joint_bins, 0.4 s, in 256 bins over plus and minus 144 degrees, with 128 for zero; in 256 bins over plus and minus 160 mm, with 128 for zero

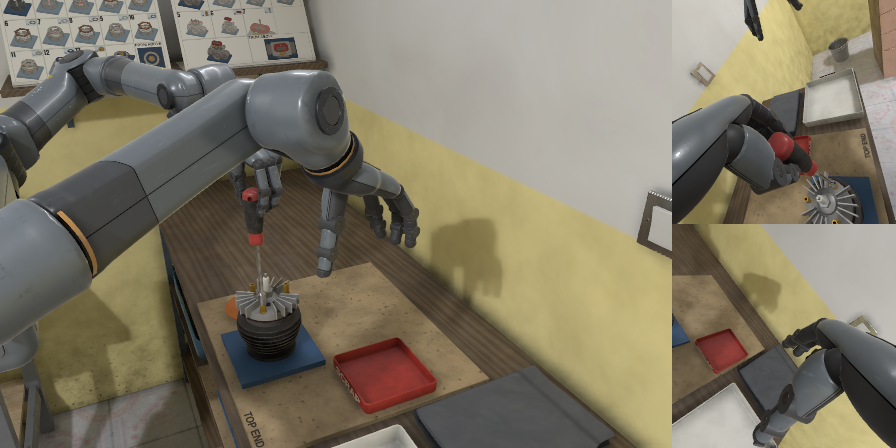R joints 68 111 -45 119 112 -65 13, 513 -336 418, 0 1 -100, 94 35 0, 96, tips 17 -13 122, 29 106 123, 6 107 125, -18 107 121. L joints 99 71 -74 122 111 -49 9, 490 -3 356, -4 -9 -100, -42 90 -6, 25, tips 17 -26 123, 26 -70 125, 6 -65 124, -14 -43 57. Torso joints 723. Base. Camera 223 -862 738, 40 81 -43, 89 -45 -2

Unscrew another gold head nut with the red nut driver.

128 128 128 128 128 128 128 255 128 128 128 128 128 128 128 128 128 128 128 128 129 125 129 125 131 125 123 26 128 128 128 128 128 128 128 128 128 128 128 128 127 128 128 128
